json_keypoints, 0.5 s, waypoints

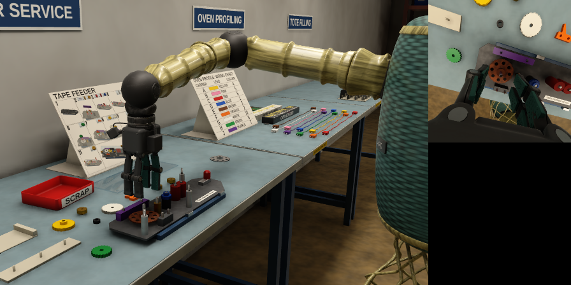R 747 -20 112, 0 0 -100, -47 -88 0, 53. Base. Camera 550 985 488, 3 -97 -25, -100 -3 2
{"arm": {"points": [746.1, -20.2, 232.1, 763.4, 12.3, 112.3, 729.7, -51.9, 112.0]}, "base": [0.0, 0.0, 0.000]}

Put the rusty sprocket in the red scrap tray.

{"arm": {"points": [745.7, -21.9, 172.4, 762.5, 10.1, 52.3, 728.7, -54.1, 52.4]}, "base": [0.0, 0.0, -0.001]}
